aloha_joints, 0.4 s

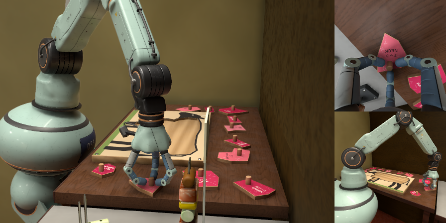R joints 47 41 93 9 41 -83, 355 -399 15, 0 0 -100, 87 50 0, 26, tips 0 -21 133, 18 11 132, -18 11 132. Torso joints 277. Base. Camera 524 -1312 424, -14 96 -24, 99 14 0
[0.813, 0.714, 1.621, 0.151, 0.718, -1.447, 0.18, 0.000, -0.021, 0.133, 0.018, 0.011, 0.132, -0.018, 0.011, 0.132, 0.277, 0.000, 0.000, 0.000]

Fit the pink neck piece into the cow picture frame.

[0.813, 0.713, 1.622, 0.151, 0.718, -1.447, 0.09, 0.000, -0.013, 0.133, 0.012, 0.007, 0.133, -0.012, 0.007, 0.133, 0.277, 0.000, 0.000, 0.000]
